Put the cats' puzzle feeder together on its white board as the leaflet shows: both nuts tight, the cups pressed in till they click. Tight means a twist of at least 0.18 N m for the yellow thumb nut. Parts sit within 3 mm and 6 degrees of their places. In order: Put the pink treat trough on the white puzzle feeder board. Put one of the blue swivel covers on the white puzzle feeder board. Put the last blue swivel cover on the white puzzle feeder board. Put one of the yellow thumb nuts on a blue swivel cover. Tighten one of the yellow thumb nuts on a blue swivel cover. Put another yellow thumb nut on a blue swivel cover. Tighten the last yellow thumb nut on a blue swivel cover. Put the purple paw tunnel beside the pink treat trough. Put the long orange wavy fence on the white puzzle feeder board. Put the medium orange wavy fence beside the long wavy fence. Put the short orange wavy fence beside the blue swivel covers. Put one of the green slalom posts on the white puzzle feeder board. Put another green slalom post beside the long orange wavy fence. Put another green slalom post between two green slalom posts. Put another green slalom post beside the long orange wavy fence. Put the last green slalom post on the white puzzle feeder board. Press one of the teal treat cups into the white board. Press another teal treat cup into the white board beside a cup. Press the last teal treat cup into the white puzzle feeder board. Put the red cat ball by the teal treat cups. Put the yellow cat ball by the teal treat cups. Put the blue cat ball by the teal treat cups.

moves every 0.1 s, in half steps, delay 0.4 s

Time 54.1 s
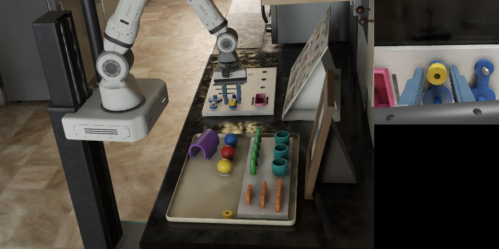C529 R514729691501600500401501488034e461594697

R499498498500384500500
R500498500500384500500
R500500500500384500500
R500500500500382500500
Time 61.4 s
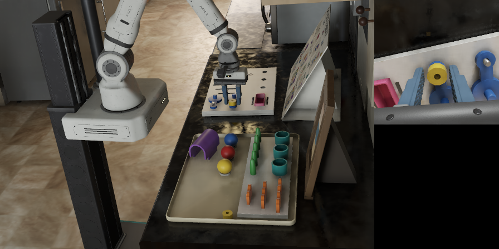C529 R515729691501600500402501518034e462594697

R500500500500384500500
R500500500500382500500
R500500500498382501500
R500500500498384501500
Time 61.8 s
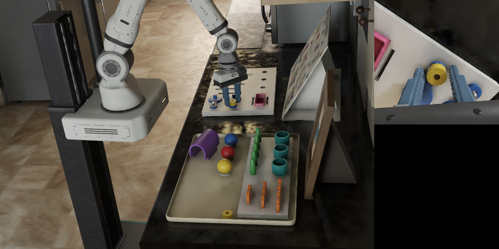C529 R514729691501600500426501433034e462594697

R500498500500384500500
R500498500500384500500
R500500500500384500500
R500500500500384500500
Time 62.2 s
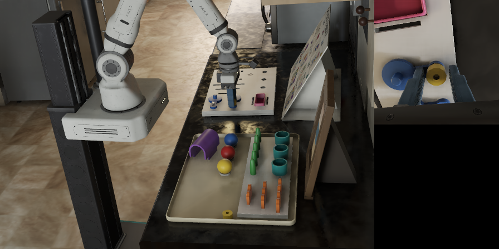C529 R514730691500600499498499400034e462594697

R500500500500384500500
R500500500500384500500
R498500501500382500500
R500500500500382500500
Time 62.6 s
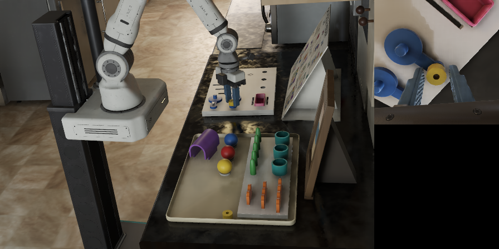C529 R515729691501600500564499423034e462594697

R500498500500384500500
R500498500500384500500
R500500500500384500500
R500500500500384500500
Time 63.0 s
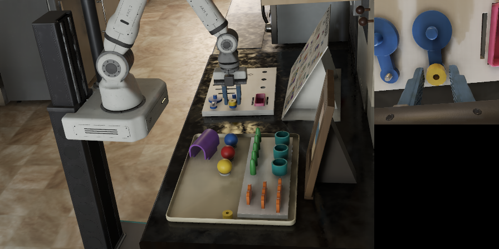C529 R514730691501600500600499504034e462594697

R500500500500390500500
R500500500500428500500
hold
R500500500500496500500
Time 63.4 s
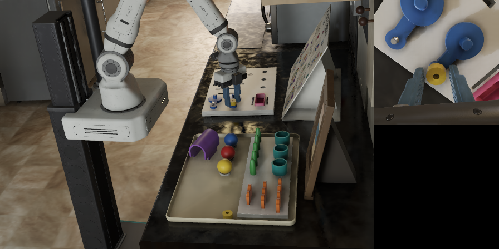C529 R515729691500600500566500575034e462594697

hold
hold
R500498500500504500466
R499500498500514500500
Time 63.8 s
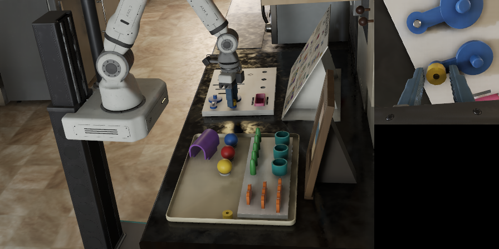C529 R515729691500600500539500592034e462594697

R499500498500552500500
R500500500500590500500
R500500500500612500500
R500500500500616500500
R500500500500618500500
R500500500500618500500
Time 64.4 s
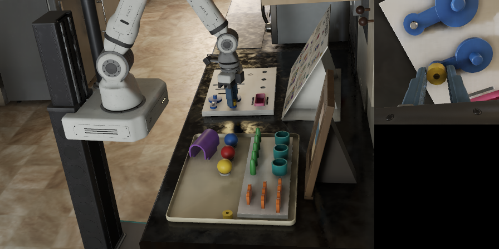C529 R515729691500600500559500581026e462594697

R500500500500616500500
R500500500500616500500
R501500502500618500500
R501500502500618500500
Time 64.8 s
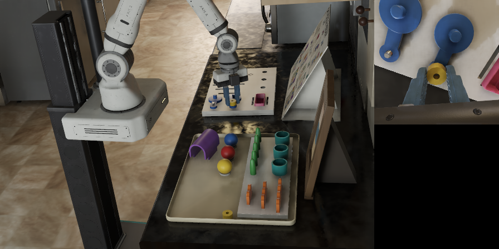C529 R514729691500600500599500512025e462594697

R501500502500616500500
R501500502500616500500
R501500502500618500500
R502500499500618500500
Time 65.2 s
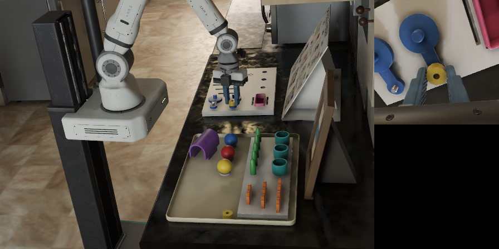C529 R514730691500600500583500444025e462594697

R502500499500618500500
R502500499500616500500
R502500499500616500500
R502500499500616500500
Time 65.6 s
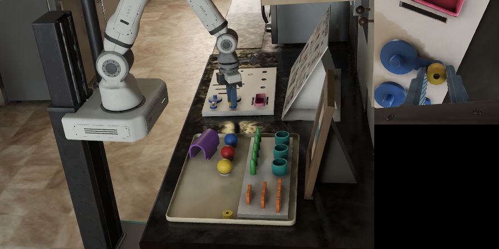C529 R514730691501600500516500401025e462594697

R502500499500618500500
R502500499500618500500
R502500499500618500500
R502500499500616500500
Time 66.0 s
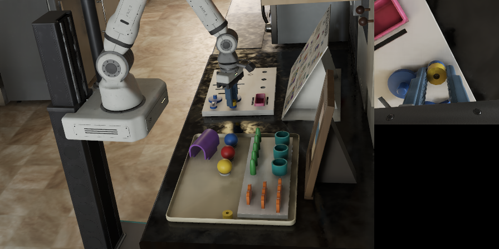C529 R514730691501600500432500427025e462594697

R500500497500616500500
R500500497500618500500
R499500498500618500500
R499500498500616500500
